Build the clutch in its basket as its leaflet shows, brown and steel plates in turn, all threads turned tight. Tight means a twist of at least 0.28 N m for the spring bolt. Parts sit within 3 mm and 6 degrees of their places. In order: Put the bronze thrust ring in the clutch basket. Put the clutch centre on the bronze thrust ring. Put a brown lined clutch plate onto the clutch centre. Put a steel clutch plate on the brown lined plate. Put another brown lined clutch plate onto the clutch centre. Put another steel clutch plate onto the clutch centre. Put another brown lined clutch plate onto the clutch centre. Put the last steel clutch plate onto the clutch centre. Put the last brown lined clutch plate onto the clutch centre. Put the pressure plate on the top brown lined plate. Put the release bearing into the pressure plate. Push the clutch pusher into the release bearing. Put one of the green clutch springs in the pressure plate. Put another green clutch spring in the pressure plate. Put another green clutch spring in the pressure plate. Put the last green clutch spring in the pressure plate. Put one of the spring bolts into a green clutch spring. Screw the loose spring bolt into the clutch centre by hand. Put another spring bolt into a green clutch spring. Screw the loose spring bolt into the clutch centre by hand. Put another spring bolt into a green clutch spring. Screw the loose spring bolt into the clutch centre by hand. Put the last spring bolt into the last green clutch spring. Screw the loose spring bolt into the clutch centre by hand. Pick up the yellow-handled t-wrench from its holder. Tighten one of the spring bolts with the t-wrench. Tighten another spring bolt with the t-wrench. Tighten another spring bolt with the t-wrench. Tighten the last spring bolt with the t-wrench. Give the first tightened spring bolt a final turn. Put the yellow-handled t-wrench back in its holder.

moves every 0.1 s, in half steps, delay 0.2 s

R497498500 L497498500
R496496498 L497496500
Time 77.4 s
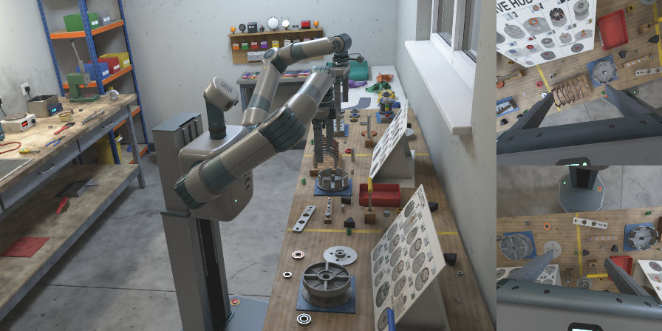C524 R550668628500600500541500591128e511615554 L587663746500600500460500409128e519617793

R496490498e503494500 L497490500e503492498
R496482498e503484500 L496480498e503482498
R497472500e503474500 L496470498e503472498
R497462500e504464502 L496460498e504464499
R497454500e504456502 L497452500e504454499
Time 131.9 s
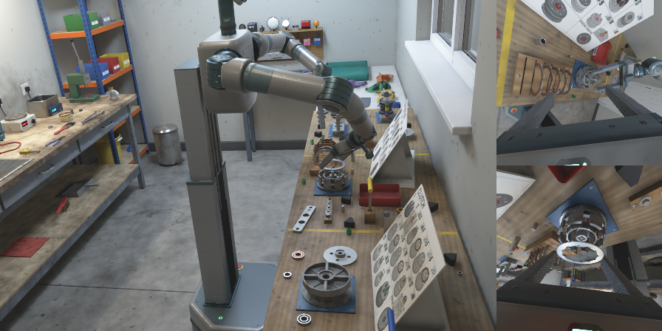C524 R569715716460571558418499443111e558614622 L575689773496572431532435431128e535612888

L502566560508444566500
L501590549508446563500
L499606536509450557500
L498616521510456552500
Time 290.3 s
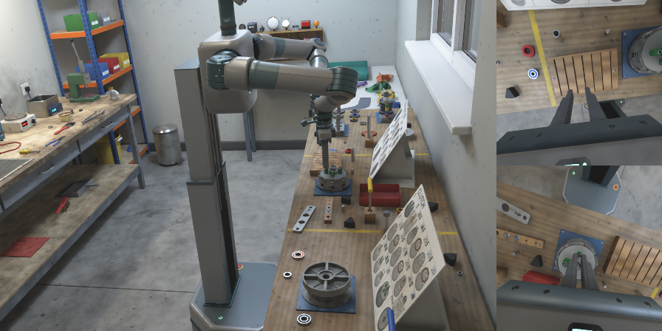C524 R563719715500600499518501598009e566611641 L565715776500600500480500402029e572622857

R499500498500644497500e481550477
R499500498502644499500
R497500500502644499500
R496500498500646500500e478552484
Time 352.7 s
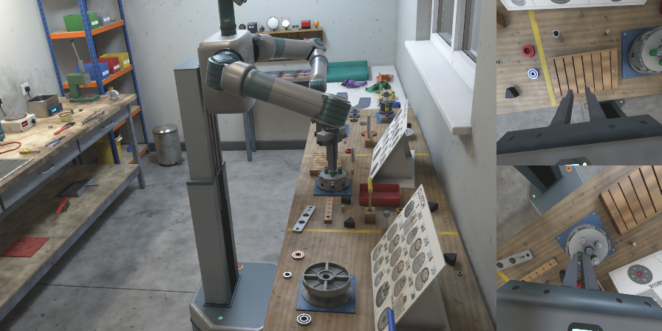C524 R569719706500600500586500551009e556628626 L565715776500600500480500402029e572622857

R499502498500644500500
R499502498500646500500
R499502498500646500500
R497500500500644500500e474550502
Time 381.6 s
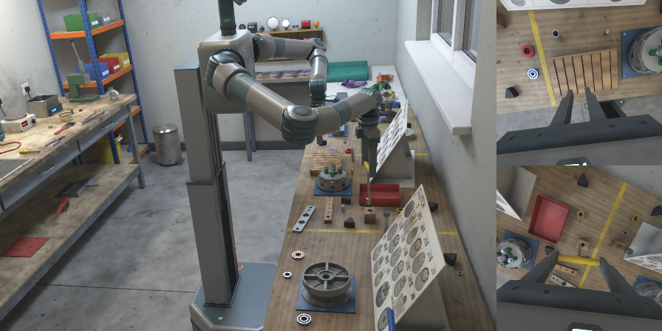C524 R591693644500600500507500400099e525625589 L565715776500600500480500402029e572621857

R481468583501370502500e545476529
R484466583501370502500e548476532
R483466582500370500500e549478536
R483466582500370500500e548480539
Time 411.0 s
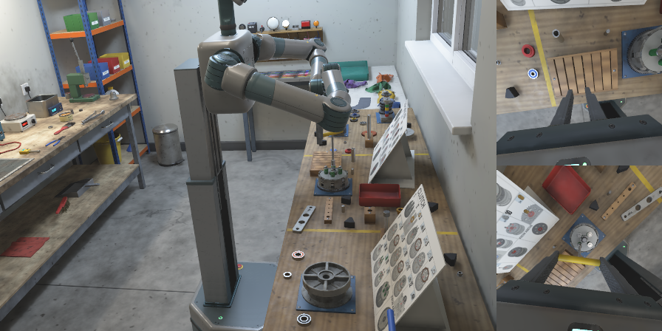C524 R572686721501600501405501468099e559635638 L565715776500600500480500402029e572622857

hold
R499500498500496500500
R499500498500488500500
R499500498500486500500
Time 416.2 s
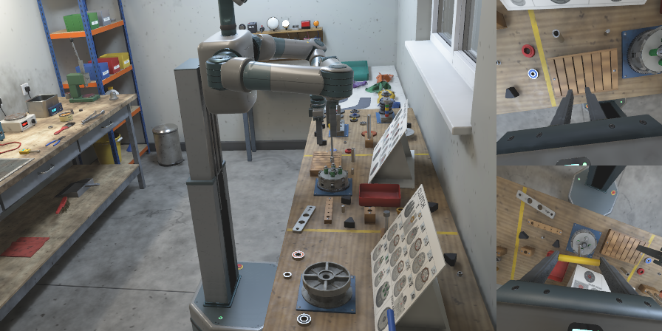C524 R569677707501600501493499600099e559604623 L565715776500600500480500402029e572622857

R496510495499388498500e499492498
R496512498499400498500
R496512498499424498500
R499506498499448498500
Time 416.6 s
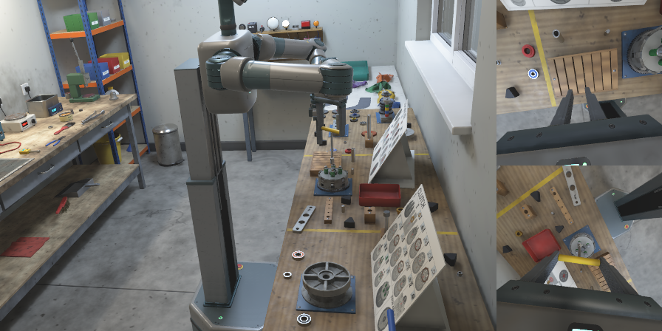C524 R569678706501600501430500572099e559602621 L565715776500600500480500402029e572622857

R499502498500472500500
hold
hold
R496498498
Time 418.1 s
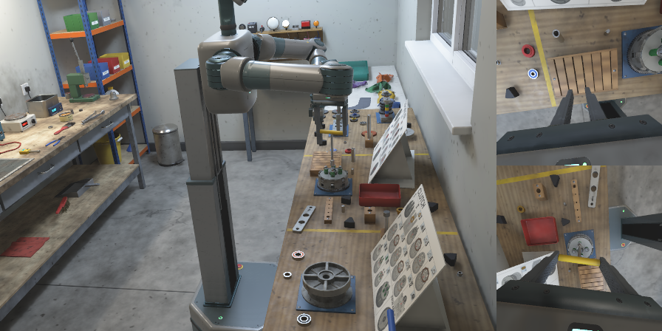C524 R569680706501600501412501547099e559602622 L565715776500600500480500402029e572622857

R497522500
R497518500
R497516500
hold
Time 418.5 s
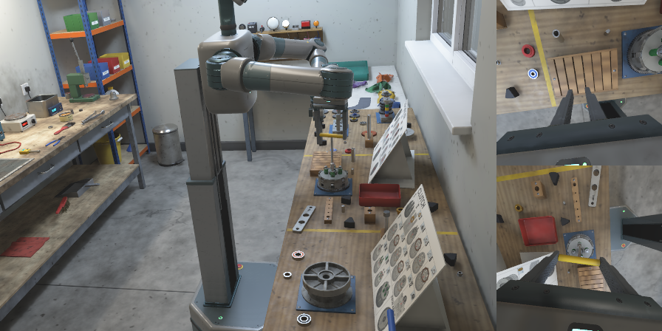C524 R569684706501600501411500546099e559605622 L565715776500600500480500402029e572622857

hold
hold
hold
R496498498500524500500
R496498498500552500500
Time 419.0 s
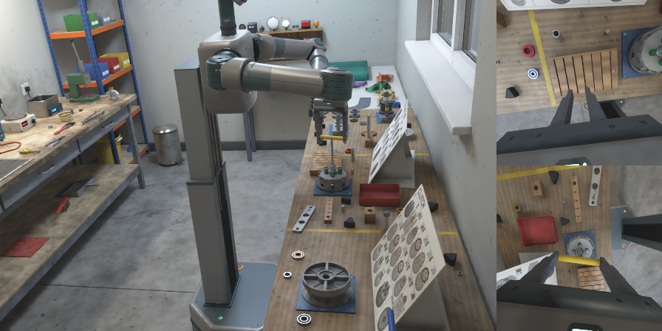C524 R569686706501600501411501546099e559606622 L565715776500600500480500402029e572622857

R496498498500590500500
R496498498500616500500
R499498498500634500500
R499498498500638500500
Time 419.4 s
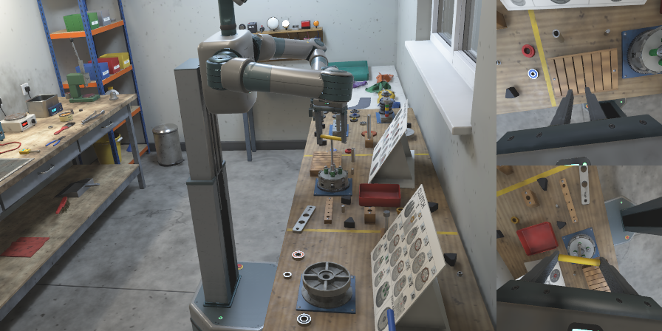C524 R569686706502600500426501567099e559608622 L565715776500600500480500402029e572622857

R496500498500640500500e498520501
R496500498500640500500
R496500498500642500500
R496500498500642500500
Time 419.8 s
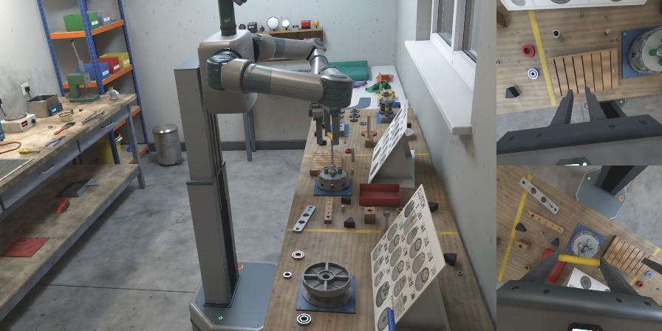C524 R569686706501600499498501600099e558612623 L565715776500600500480500402029e572622857

R496500498500642500500
R496500498500642500500
R496500498500642500500
R496500498500642500500
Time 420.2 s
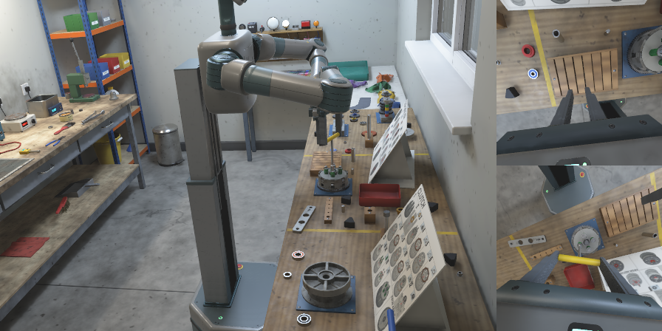C524 R569686706500600498574501567099e558616623 L565715776500600500480500402029e572622857

R497500500500642500500e494524499
R497500500500640500500
R497500500501640502500
R496500498500640500500
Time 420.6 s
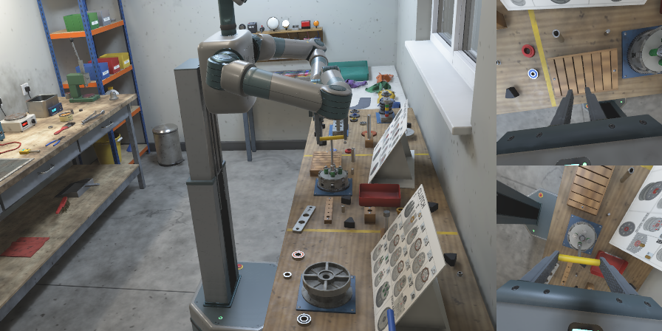C524 R569686706499600499597501477099e557622623 L565715776500600500480500402029e572622857

R496500498500642500500
R496500498500642500500
R497500500500642500500
R497500500500642500500
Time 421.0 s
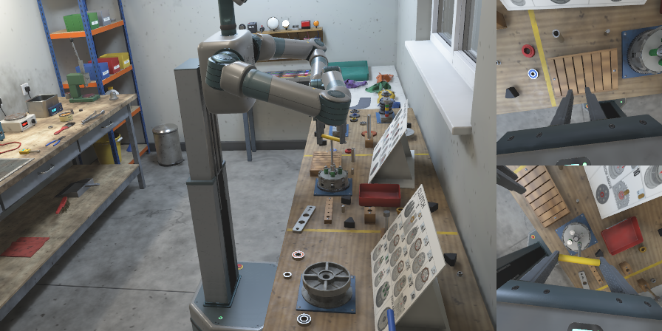C524 R569686706499600500556501417099e555626623 L565715776500600500480500402029e572622857

R497500500501642502500e490528500
R497500500501642502500
R497500500500642500500
R497500500500638500500
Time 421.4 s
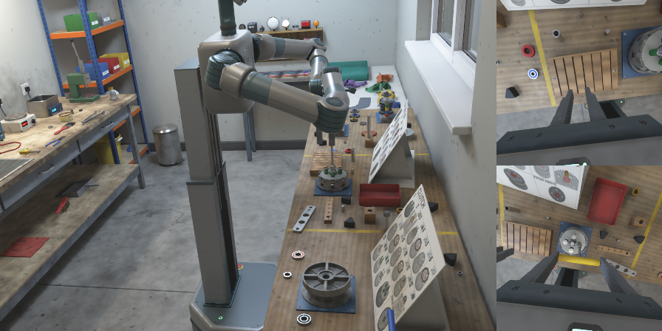C524 R569686706499600501464501407099e553632623 L565715776500600500480500402029e572622857

R497500500500620500500e497504500
R497500500500598500500e501492494
R497500500500562500500
hold
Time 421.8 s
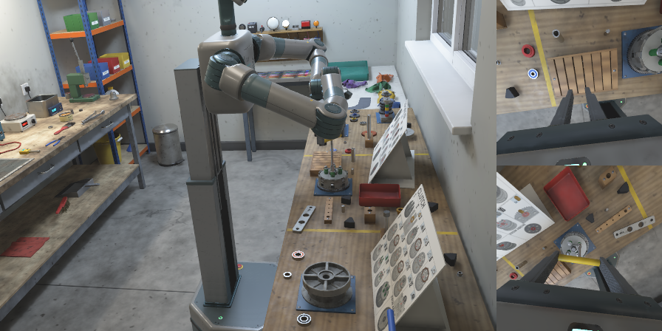C524 R569686706500600502409501459099e552635623 L565715776500600500480500402029e572621857

hold
hold
hold
R497500500500496500500
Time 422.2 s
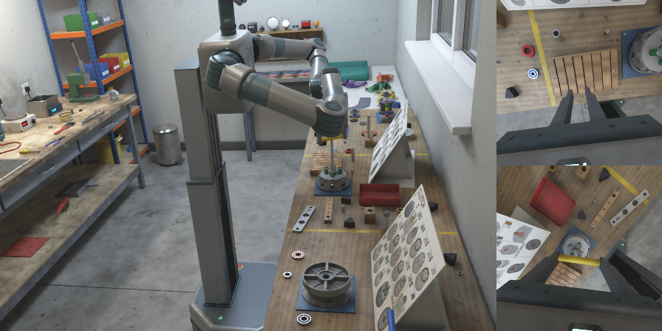C524 R569686706500600502403501477099e553634623 L565715776500600500480500402029e572622857

R497498500500488500500
R497490500500482500500
R497480500500480500500
R505470504500474500500
R511466509500464500500e519462509
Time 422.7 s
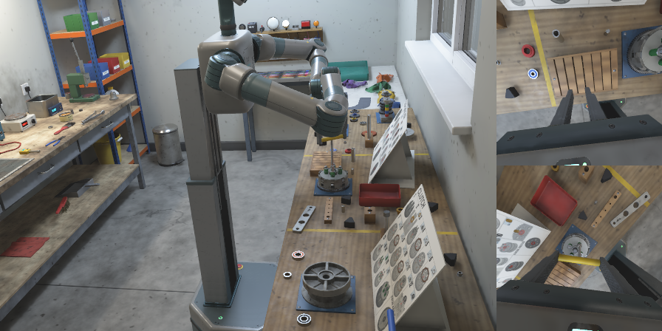C524 R569686706500600501404501472099e553634623 L565715776500600500480500402029e572622857

R524464517500442500500e529432513
R536464523500422500500e532426517
R539472524502414499500e527442520
R532484521503418500500
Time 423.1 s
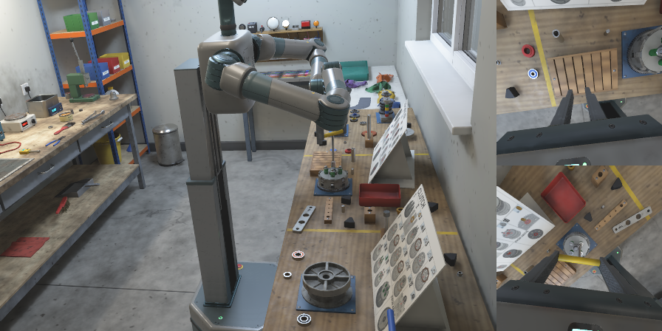C524 R571681708500600501412500452099e556628625 L565715776500600500480500402029e572622857

R521500512502436499500
R508506504502456499500
R500508500502476499500
hold
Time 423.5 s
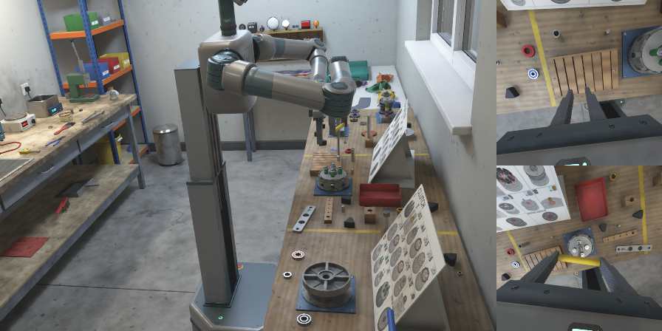C524 R577678712498600502445500416099e560620628 L565715777500600500480500402029e572622857

R497500500500498500500
hold
hold
hold
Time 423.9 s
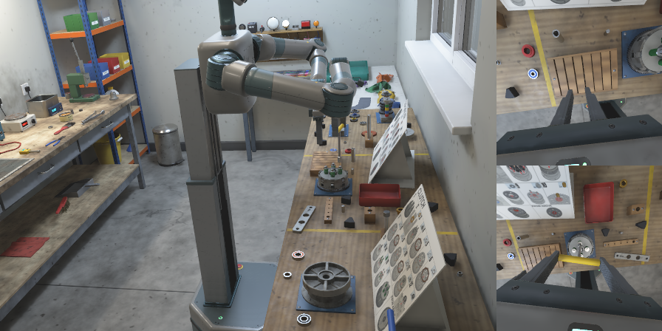C524 R577680712499600502454501411099e560620628 L565715776500600500480500402029e572622857

hold
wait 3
R498508497
R498518497
R498526497
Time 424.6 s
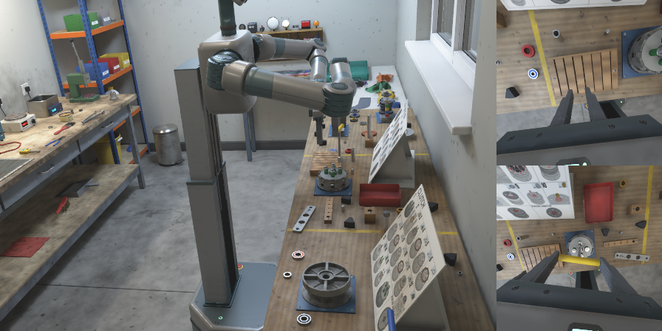C524 R578680712499600502454501411099e560620628 L565715776500600500480500402029e572622857

R499524496
R499520496
R498516497
R497510500
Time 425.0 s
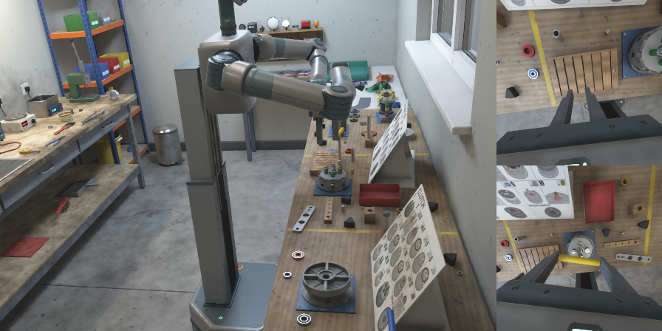C524 R578684711499600502454501411099e559623628 L565715776500600500480500402029e572622857

hold
hold
hold
R496496498500454500500
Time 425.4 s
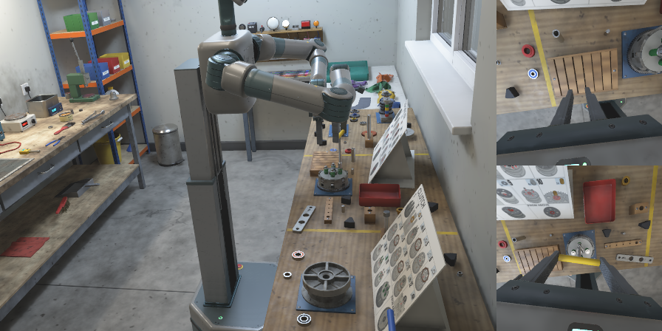C524 R578686711499600502454501411099e559624628 L565715776500600500480500402029e572622857

R496496498500406500500
R496496498500370500500
R496498498500362500500
R496498498500362500500
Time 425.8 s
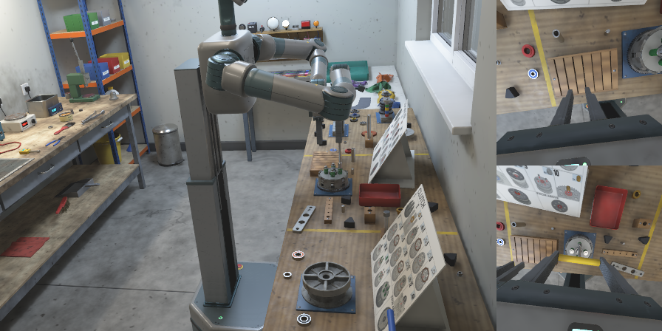C524 R578686712498600501485501401099e559623628 L565715776500600500480500402029e572622857

R496496498500362500500e509470506
R496496498500360500500
R496496498500360500500
R496496498500358500500
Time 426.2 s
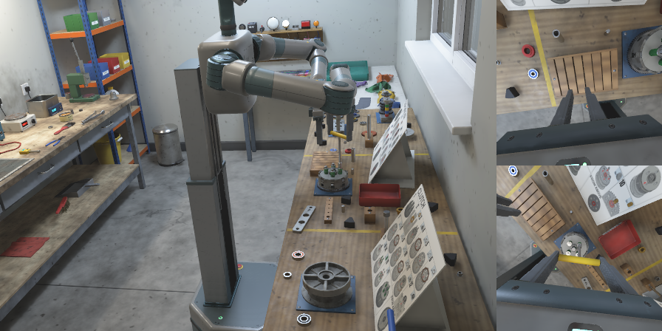C524 R578686712498600500563501423099e560619629 L565715776500600500480500402029e572622857

R496496498500356500500
R498496497500356500500
R498496497500358500500
R498496497500360500500e504476502
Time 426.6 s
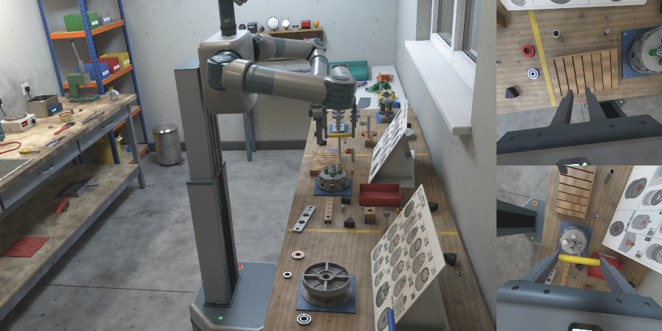C524 R578686712499600499600501498099e561615629 L565715776500600500480500402029e572622857

R498496497499360498500
R496496498499360498500
R499496498499360498500
R499496498499360498500
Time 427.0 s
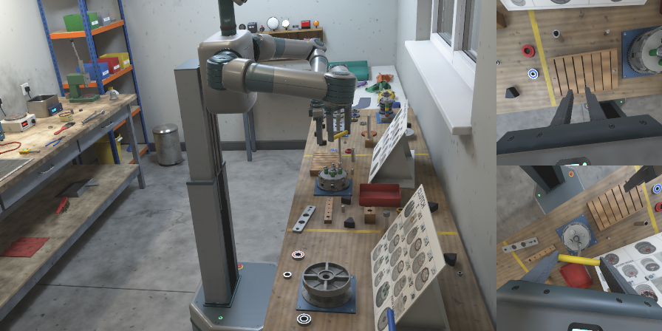C524 R577686712500600499568500573099e562611629 L565715776500600500480500402029e572622857

R499496498500360500500
R498496497499360498500e502474499
R498496497499360498500
R498496497499360498500
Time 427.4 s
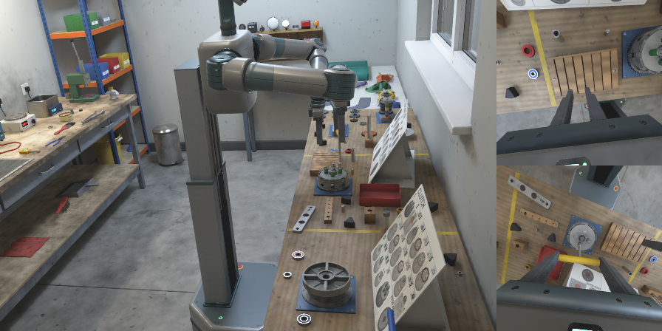C524 R578686712501600500490501599099e562608629 L565715776500600500480500402029e572622857

R499496498499360498500
R499496498500368500500
R499496498500408500500
R496496498500452500500
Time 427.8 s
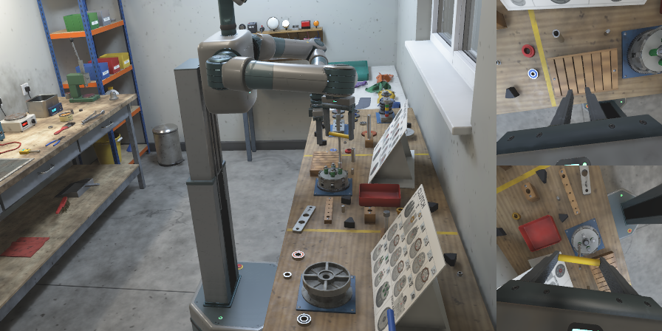C524 R578686711501600501419501559099e562604629 L565715776500600500480500402029e572622857

R496496498
hold
hold
R497496500499524498500
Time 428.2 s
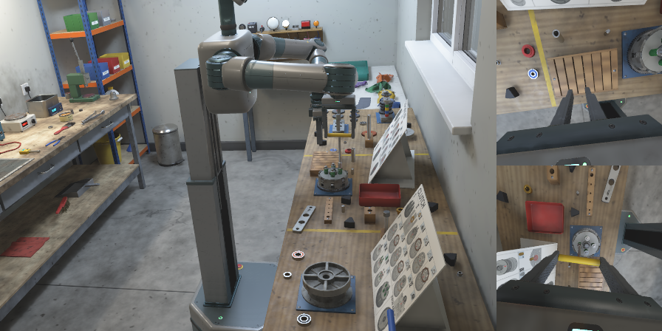C524 R578686711501600501405500531099e562603628 L565715776500600500480500402029e572622857

R497498500499552498500
R497498500499590498500
R498498497500616500500
R498498497500632500500
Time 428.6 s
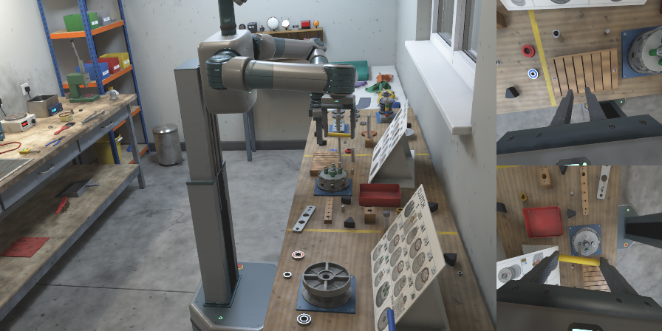C524 R578686712501600501412501548099e562603629 L565715776500600500480500402029e572622857

R498498497500636500500e501514504
R496498498499638498500
R496498498499638498500
R496498498499638498500
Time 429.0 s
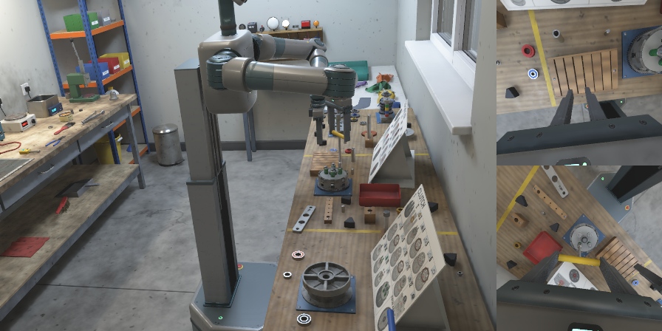C524 R578686712501600500471501596099e562606629 L565715776500600500480500402029e572622857

R499498498500638500500
R499498498500640500500
R498500497500644500500
R498500497499646498500e498518501
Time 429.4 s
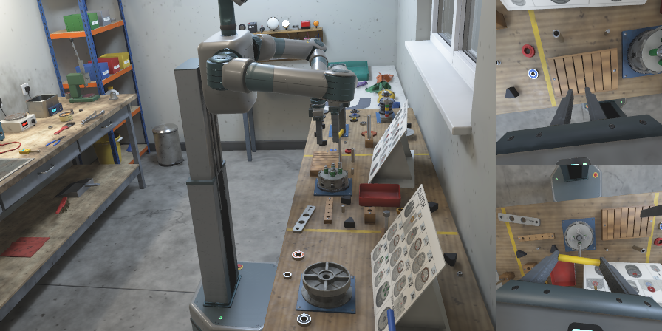C524 R578686712501600499552501586099e562609630 L565715776500600500480500402029e572622857

R498500497499646498500
R498500497499646498500
R497500500499644498500
R499500498500646500500
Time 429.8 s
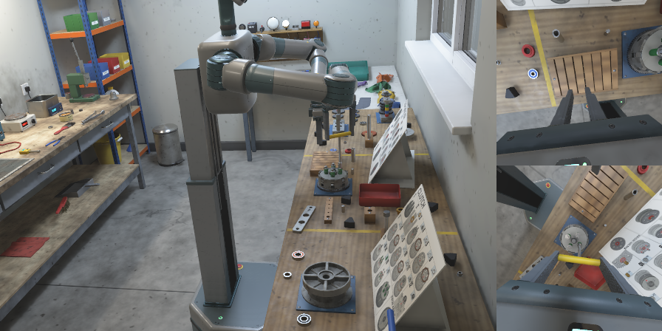C524 R578686712499600498599501515099e562613630 L565715776500600500480500402029e572622857

R499500498500646500500
R498500497500644500500e493520493
R496500498499642498500
R496500498499640498500
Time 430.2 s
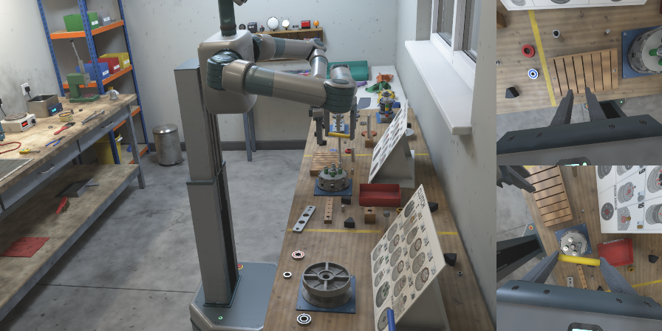C524 R578686712498600499575501434099e561617629 L565715776500600500480500402029e572622857

R497500500499638498500
R499498498500638500500
R499498498500638500500
R498498497500632500500
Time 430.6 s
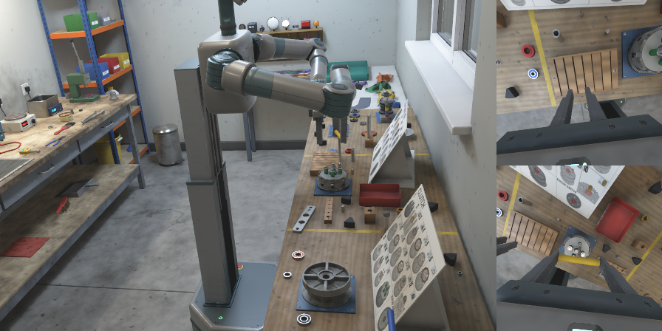C524 R578686712498600501500501400099e560621628 L565715776500600500480500402029e572622857

R498498497500614500500
R496498498499586498500
R497498500499550498500
hold
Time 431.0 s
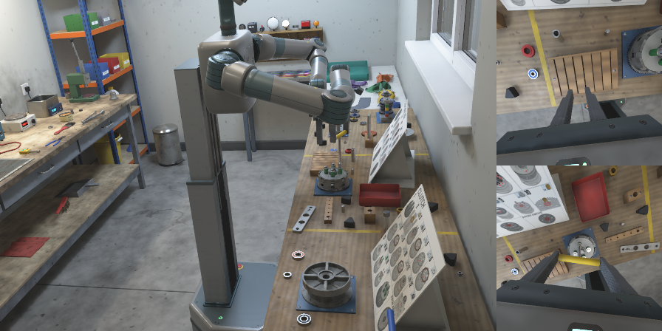C524 R578686711499600502432501427099e558626628 L565715776500600500480500402029e572622857

R499498498500506500500
hold
hold
R498498497500510500500
R498500497500520500500e500498500
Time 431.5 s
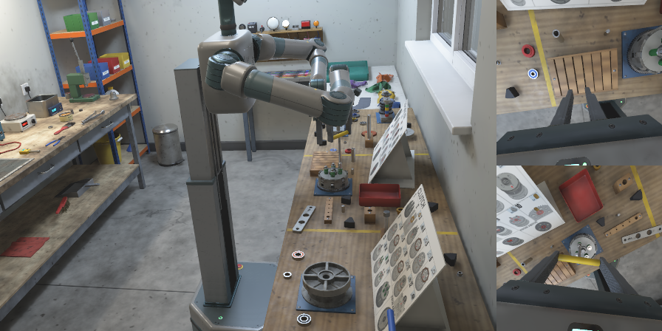C524 R578686712500600502422501438099e558627628 L565715776500600500480500402029e572622857

R498500497500534500500
R497500500499546498500
R497500500499560498500
R497500500500568500500
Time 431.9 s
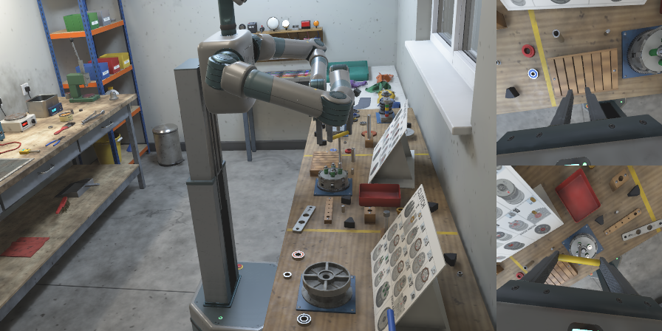C524 R578686711500600502416501446099e558627628 L565715776500600500480500402029e572621857

R498500497500552500500
hold
hold
hold
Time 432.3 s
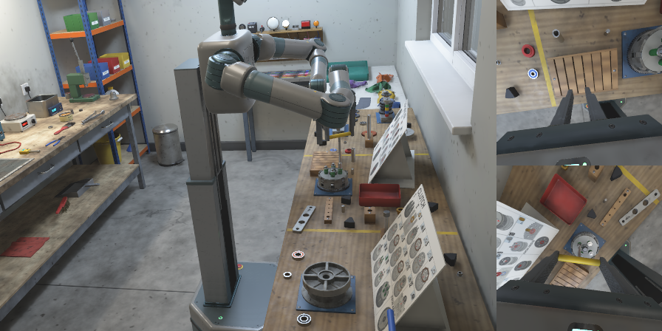C524 R578686711500600502403501477099e557630629 L565715776500600500480500402029e572622857

hold
R499500498500496500500
R499498498500488500500
R499488498500482500500
R498478494499482498500
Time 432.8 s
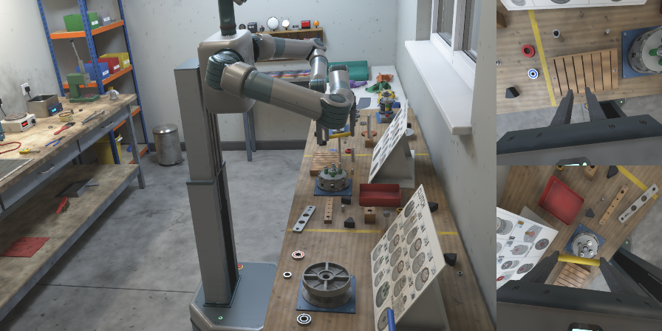C524 R578686711500600502402501479099e557630629 L565715776500600500480500402029e572621857

R502478472499478498500
R507488441499474498500
R513500409500464500500
R517508387500456500500
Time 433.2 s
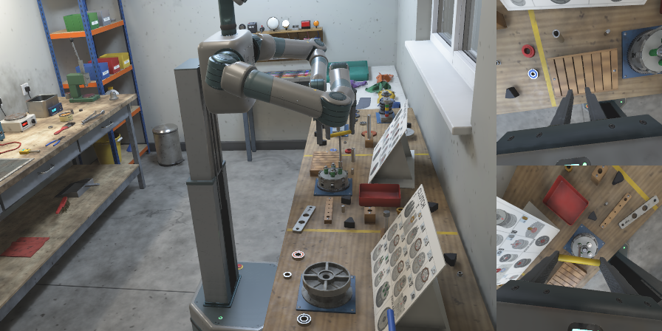C524 R578684709500600501406501467099e557628628 L566715776500600500480500402029e572621857

R519512376500452500500
R519514373500450500500
R520514374500450500500
R520514374500450500500e438480424
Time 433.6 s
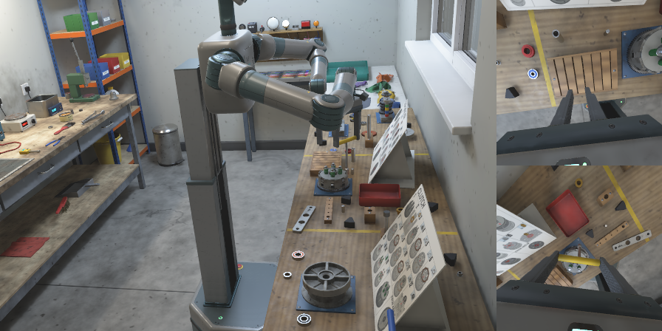C524 R582686690500600502417501444099e550625614 L565715776500600500480500402029e572621856

R520514374499450498500e440476430
R520514374499448498500
R522514373499448498500
R521514376500450500500
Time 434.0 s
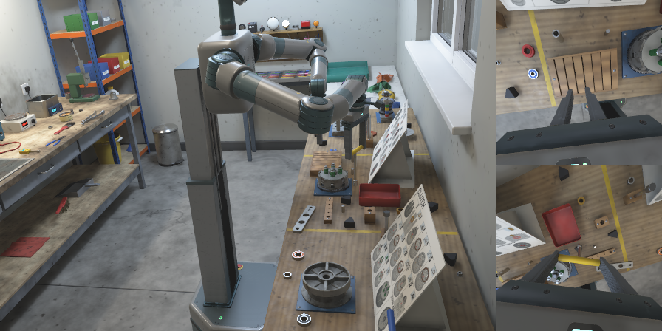C524 R586688668499600502438501422099e538622599 L565715776500600500480500402029e572622857

R521516382500450500500
R518522391500454500500
R511526420499462498500
R506526451499474498500
